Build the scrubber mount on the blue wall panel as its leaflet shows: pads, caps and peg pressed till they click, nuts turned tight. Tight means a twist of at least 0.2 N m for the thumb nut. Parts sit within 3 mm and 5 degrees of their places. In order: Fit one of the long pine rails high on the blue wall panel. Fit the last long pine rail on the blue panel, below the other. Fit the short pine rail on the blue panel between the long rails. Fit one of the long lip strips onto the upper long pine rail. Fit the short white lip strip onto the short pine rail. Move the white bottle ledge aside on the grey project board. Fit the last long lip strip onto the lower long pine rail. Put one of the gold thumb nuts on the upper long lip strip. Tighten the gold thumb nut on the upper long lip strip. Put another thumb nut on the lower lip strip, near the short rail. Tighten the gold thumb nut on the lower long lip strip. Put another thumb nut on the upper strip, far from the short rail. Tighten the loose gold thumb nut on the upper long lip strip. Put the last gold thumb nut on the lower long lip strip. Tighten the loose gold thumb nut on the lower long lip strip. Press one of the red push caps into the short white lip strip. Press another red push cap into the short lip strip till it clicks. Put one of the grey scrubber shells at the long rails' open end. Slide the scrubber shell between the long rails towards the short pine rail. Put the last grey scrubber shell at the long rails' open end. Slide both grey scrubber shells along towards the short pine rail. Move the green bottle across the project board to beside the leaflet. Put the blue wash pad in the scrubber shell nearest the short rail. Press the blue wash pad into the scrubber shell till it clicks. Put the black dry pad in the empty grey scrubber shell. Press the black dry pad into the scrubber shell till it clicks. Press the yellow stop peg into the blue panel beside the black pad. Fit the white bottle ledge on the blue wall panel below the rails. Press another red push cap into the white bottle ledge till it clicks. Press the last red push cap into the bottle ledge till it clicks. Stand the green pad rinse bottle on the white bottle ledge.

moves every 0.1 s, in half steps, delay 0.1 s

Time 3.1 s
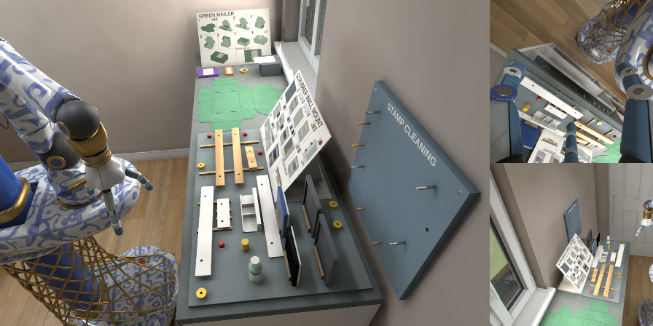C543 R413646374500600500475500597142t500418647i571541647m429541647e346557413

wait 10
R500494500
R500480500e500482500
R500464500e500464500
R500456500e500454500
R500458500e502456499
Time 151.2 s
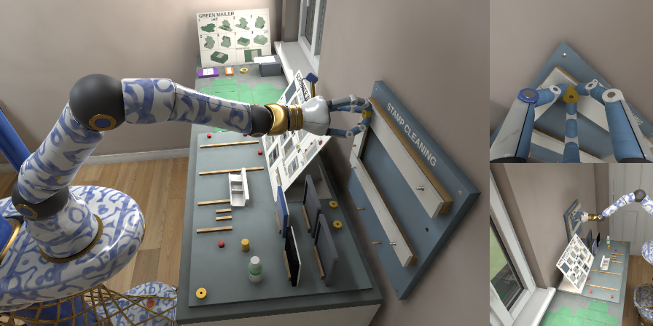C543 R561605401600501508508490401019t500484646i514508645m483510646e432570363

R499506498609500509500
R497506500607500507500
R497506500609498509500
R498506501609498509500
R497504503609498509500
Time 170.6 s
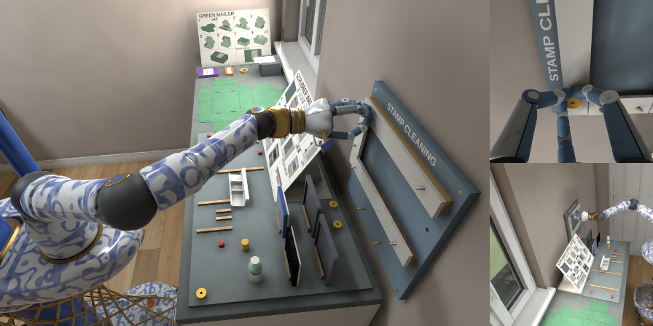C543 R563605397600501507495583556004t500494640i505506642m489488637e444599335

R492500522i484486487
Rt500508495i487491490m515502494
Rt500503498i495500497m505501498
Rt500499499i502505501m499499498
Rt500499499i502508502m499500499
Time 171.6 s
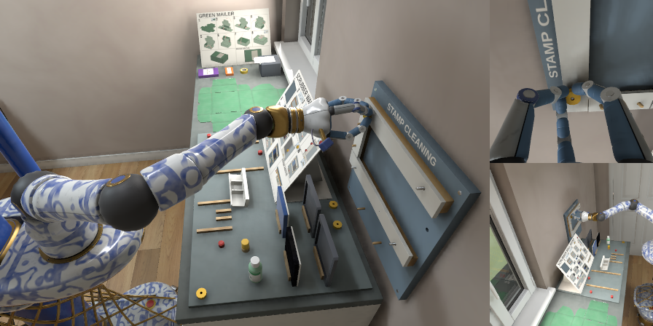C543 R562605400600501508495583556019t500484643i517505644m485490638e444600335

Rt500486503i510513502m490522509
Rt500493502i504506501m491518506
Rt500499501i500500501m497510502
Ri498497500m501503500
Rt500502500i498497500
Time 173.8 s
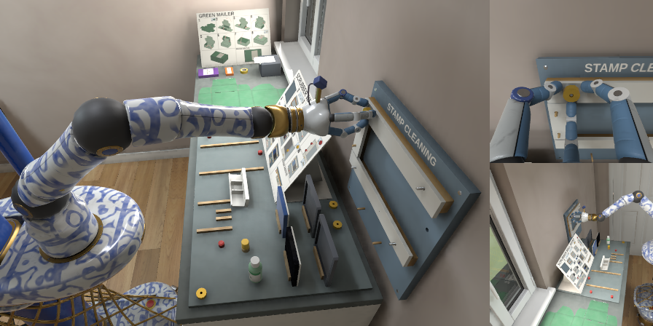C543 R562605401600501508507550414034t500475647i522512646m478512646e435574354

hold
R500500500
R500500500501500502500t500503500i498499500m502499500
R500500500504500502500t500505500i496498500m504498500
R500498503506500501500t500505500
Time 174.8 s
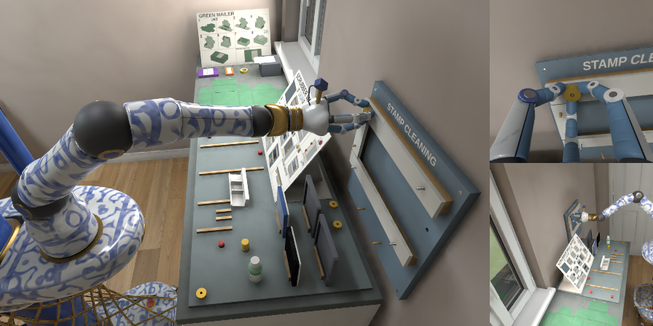C543 R562605401600501508505566425023t500481647i518510647m483510647e436575353

R500500500586500507500t500520491i478489487m519488487
R500498500588500506500t500526486i470484479m526482480
R500498497582500505500i471485480m523480481
R499498496552500504500i470488480m519477483
Ri468491481m516475484
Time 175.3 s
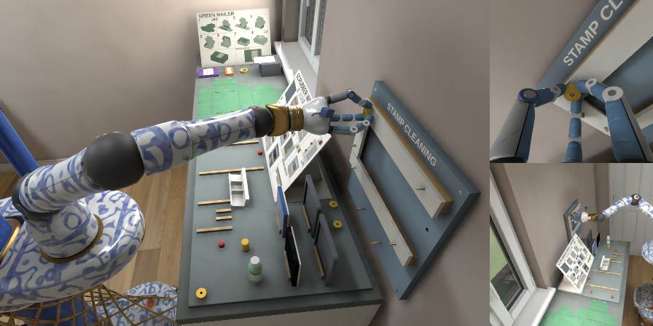C543 R562605402600501508500600492020t500483646i519504646m492515644e440586343

R499500496i467493480m514473484
Rm513471484
Rt500518491i477491487m514478488
Rt500506497i496499498m507492496
Rt500499500i506501502m503501499
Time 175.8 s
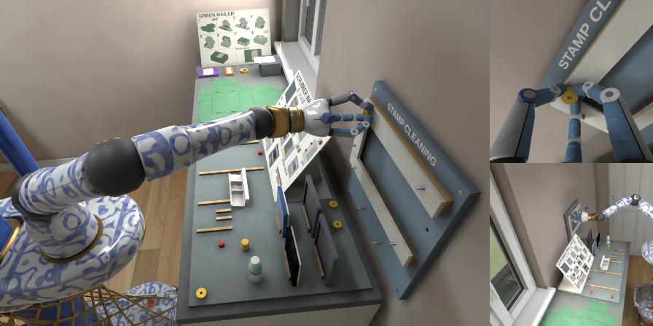C543 R562605400600501508500600494018t500482647i513503644m489516645e440586342

Rt500499500i506502502m502501499
Rt500498500i505502501m501500499
Ri504502500m499500499
Rt500494499i505504500m494501500
Rt500490499i507507500m488503501
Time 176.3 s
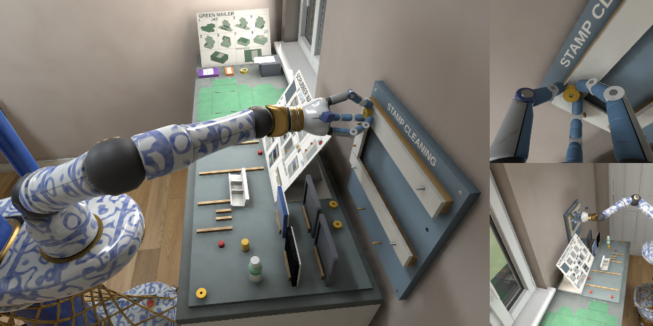C543 R562605401600501508500600493027t500478647i521506646m489518645e440586342

Ri505507501m487499502
Rt500496501i502506501m490497502
R497500500t500500501m495496501
R483500498498498501500t500501500
R469498497497496503500m499499500
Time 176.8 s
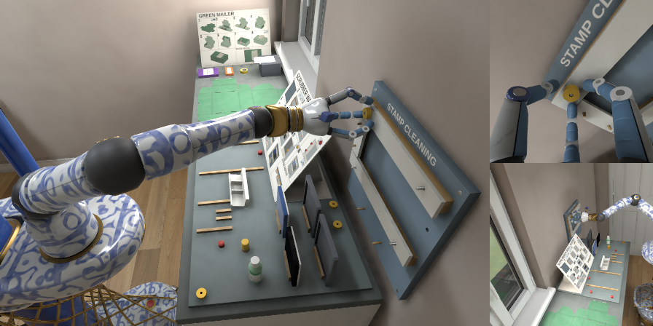C543 R561605401600501508499600493042t500471647i525514647m476515647e439585342

R468498495491492505500
R473500496482486507500
R475500495478482511500
R468498493475480513500
R460500489474478516500
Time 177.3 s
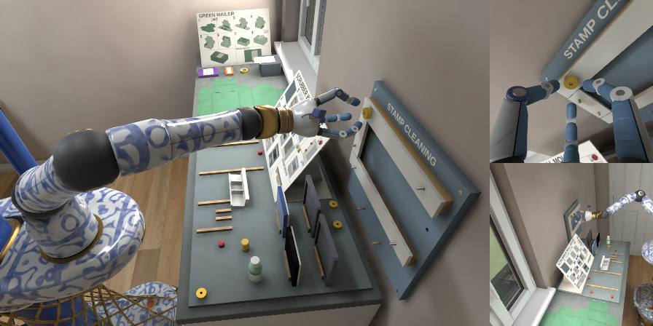C543 R552605400597510520494597477042t500471646i525514647m475515647e430576337

R453504487473478517500
R450506484472480520500
R446508482474482522500
R442510480473482524500
R440516474473482524500
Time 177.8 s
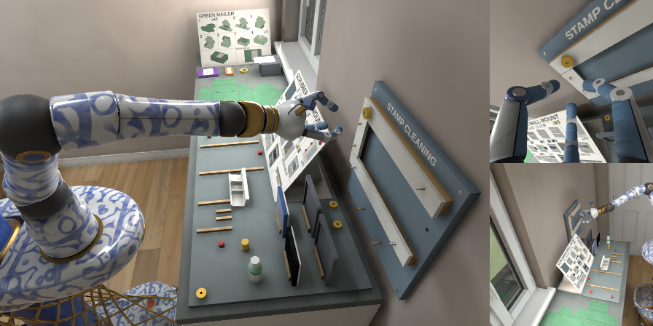C543 R540607397590530531486588455042t500471646i525514647m475515647e417564340

R437518471475484526500
R434522467474486529500
R428524463474488529500
R426530457476490530500
R424538451477492532500
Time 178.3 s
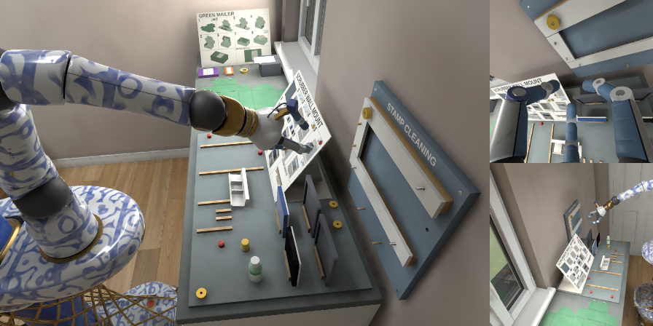C543 R520615387573560532474569432042t500471646i525514647m475515647e397550357

R422544450477494532500
R421548448478494533500
R421552446480496532500
R425554443481498531500
R426558445483498532500
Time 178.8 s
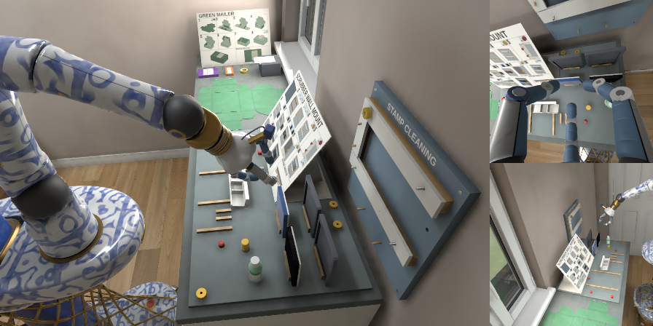C543 R499628373553582523461547421042t500471646i525514647m475515647e389547363

R430562444484500531500
R433564444486502527500
R433568444488502526500
R436570444488502526500
R441574445488502526500
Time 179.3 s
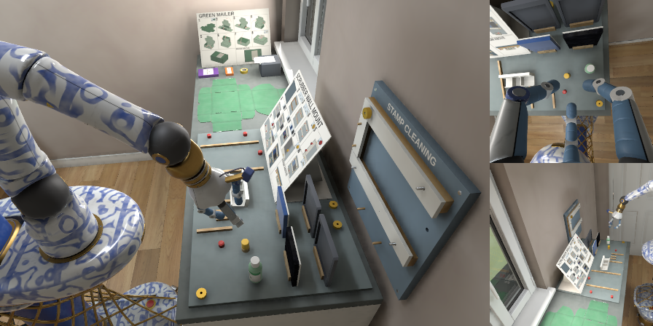C543 R480645359531594512452527416042t500471646i525514647m475515647e389547362

R443576446489504525500
R445580449491504523500
R449584451492504522500e538514461
R456590456492504522500e547520456
R461594459494504521500
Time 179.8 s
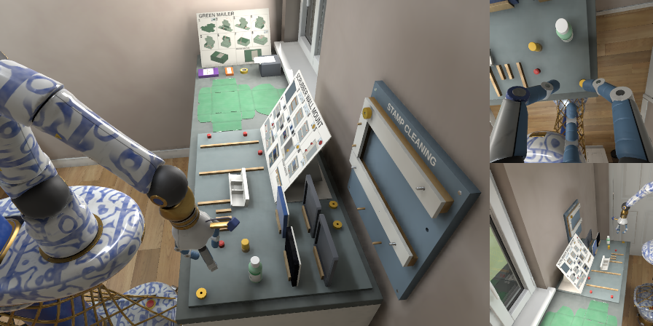C543 R466665346513599505446512417042t500471646i525514647m475515647e395550355

R470596470494506518500
R479594478494506515500
R488578489495502509500
R497554497497500505500
R500526500
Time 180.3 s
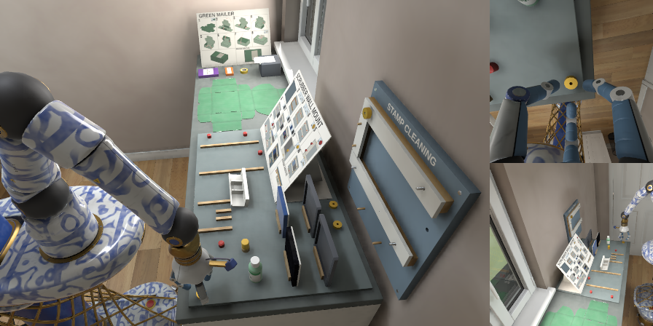C543 R460689340499600501442500418042t500471646i525514647m475515647e413560345

R501508502
hold
hold
R500510500t500502500i497499500m503498500
R498522501500502500500t500504500i495498500m504497500
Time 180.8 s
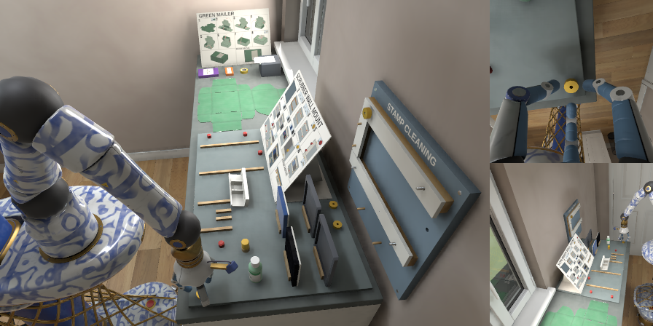C543 R460691340499600501442500418041t500471646i525514647m475515647e415560345

R498526501t500504500m504497500
R500522500t500504500i496497500m505497500
R500516500t500504500i496497500m505497500
R500510500499500498500t500504500i496497500m505497500
Rt500504500i495497500m505497500
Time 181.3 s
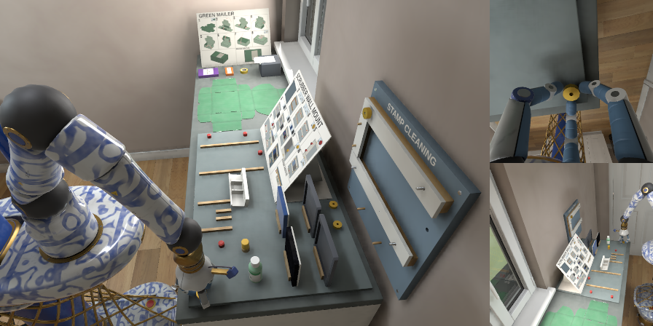C543 R460696340499600501442500419028t500477646i519511647m482510647e418563345

R500500500t500504500i495497500m505497500
Rt500504500i499500499m501500499
Rt500505498i492495496m509495496
Rt500511494i484491490m517491490
Rt500516491i477487486m523487486
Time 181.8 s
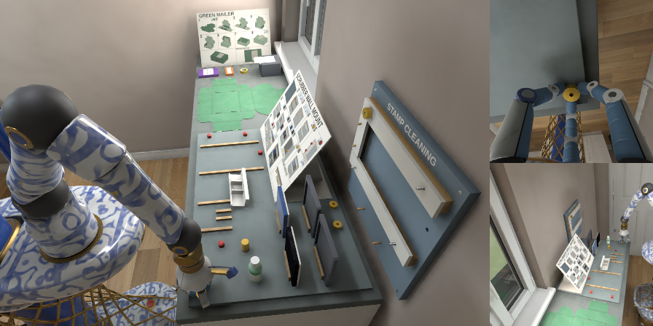C543 R460697340500600500442500419021t500481646i516509647m485509647e419563345

R500496500t500513493i481489489m519490489
R501480502500496497500
R503460503501490492500
R506444508500484484500e444466502
R513438515499478477500t500513494i480489488
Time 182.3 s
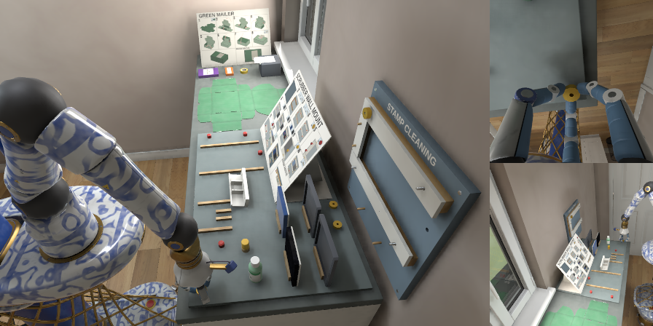C543 R460691341504600500446503416020t500481645i516509646m485508646e415560346

R523442522500472474500t500515493i478488487m521489487
R529448528498470473500
R533454530497472474500m521490487
R535458533497472474500
R539462535496472473500
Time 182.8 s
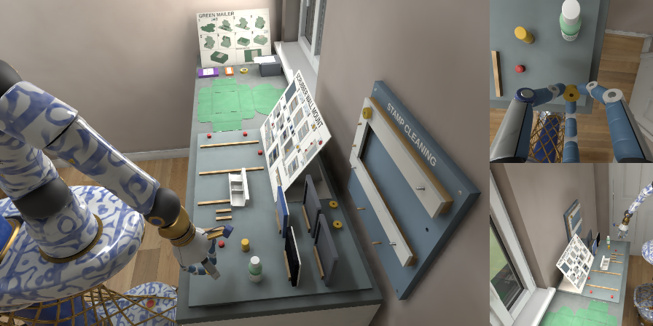C543 R469676348529596502473511404020t500482645i516509646m485508646e399552350

R541464537494474471500
R543466537493474472500
R545470538491474474500
R546472540490474472500
R547472541490476469500
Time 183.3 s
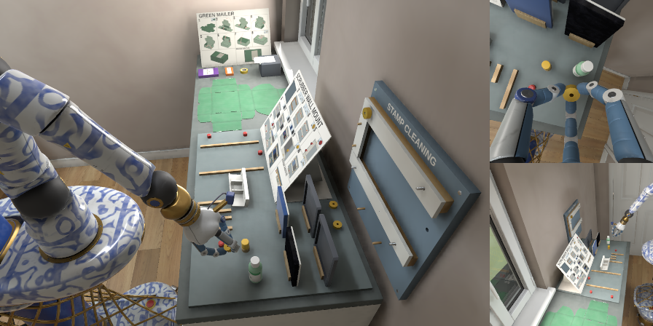C543 R481666358551586505499506400020t500482645i516509646m485508646e396550353

R549474540487476469500
R550476542486478470500
R553478542486480470500
R554478544486480470500m522491487
R556478542483480470500
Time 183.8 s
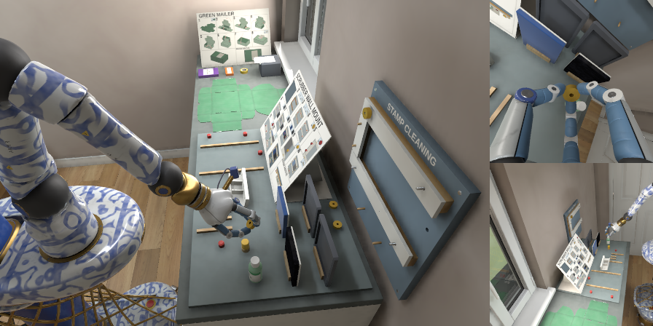C543 R496660370571570508519491402020t500482645i516509646m485508646e402551361

R557480544482482468500
R558482543482484468500
R560482541480484470500
R561482543479486468500
R562484544479488468500
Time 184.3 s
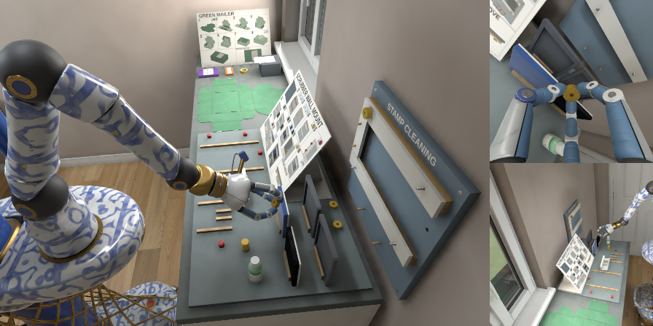C543 R512654381586549509528467410020t500482645i516509646m485508646e413555366

R565486545479488468500
R568488542479490468500e556538534
R571488542477492469500
R574488543476494468500
R579490539476496468500
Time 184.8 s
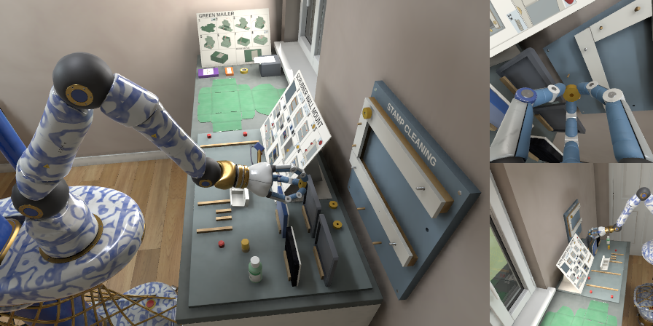C543 R531650392596525509523442422020t500482645i516509646m485508646e427565374

R580494535476496468500
R585494534476498468500
R584496527479500471500
R574500517485500479500
R555500507493500488500
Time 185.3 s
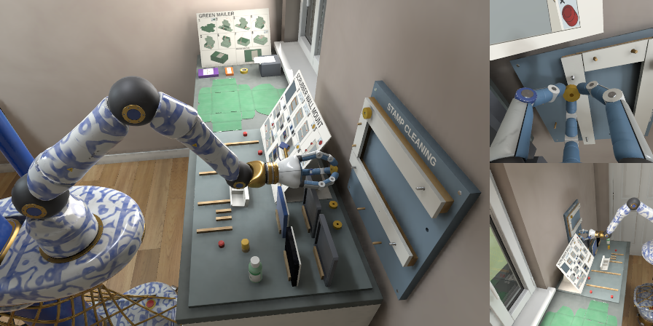C543 R551648400600504508508425434020t500482645i516509646m486508646e439579381

R530500501
hold
hold
hold
R506500498
R513500500498502501500
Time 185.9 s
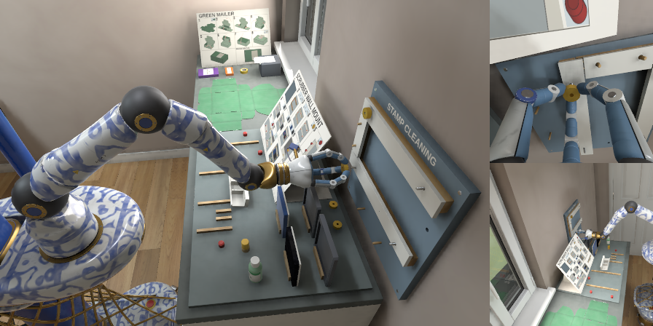C543 R556648400600500508506424436020t500482645i516509646m486508646e443585382

R514500501
R511500501500500500500i478487486m522492487
hold
hold
hold
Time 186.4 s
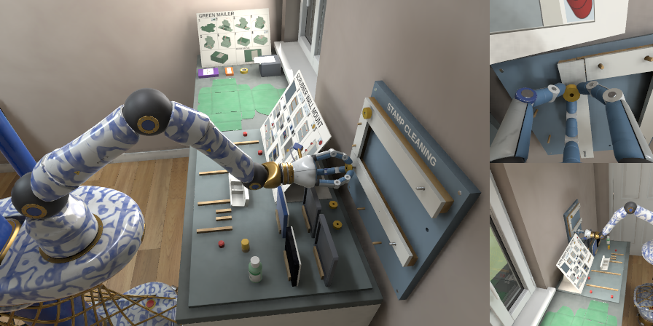C543 R559648400600501508505423436020t500482645i516509646m486509646e444586383

R500498500
hold
R506498501
R511500501i477489486m521491488
R508500501
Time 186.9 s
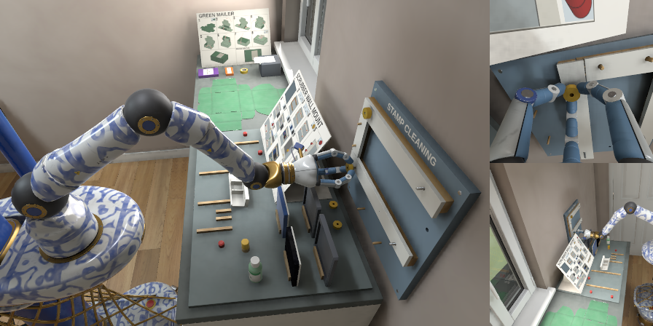C543 R560648401600501508505423436020t500482645i516509646m486509646e444587383

hold
hold
R500500500
R500500500508500501500t501517492i474486483m524489485
R498500501545500504500t501519490i471485480m527487482
R498500501587500508500t501520489i470484479m528486481
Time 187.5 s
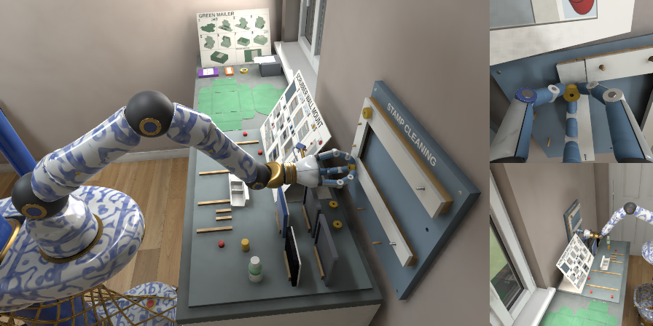C543 R561648401600501508506427432019t500482645i516509646m486509646e445587381

R497500500609500509500
R497498500613498508500t501519489
R497498500613498508500
R497498500611500509500
R497498500611500509500
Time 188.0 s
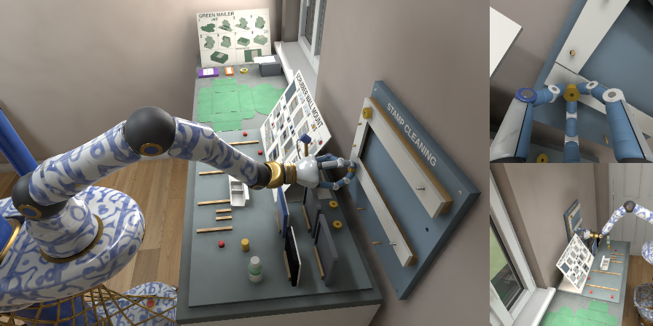C543 R561649401600501508507518402019t500482645i516509646m486509646e448591365

R497498500611498509500
R497498500613498508500
R499500498613500508500
R499500498613500508500
R497500497613500508500
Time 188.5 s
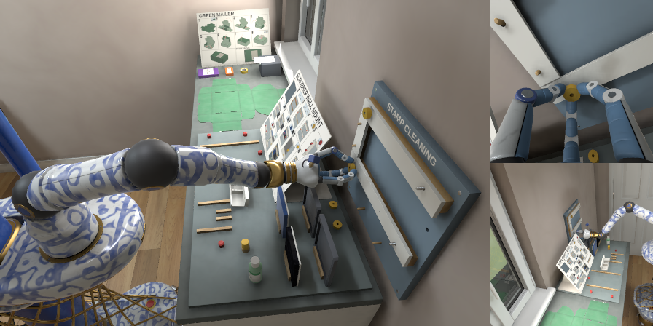C543 R561648401600501508501594465019t500482645i516509646m486509646e450601349

R497500497613498508500e503558443
R499500498611498509500
R497502500611500509500e499606436
R497502500604500507500e498648434
R497502497568500504500
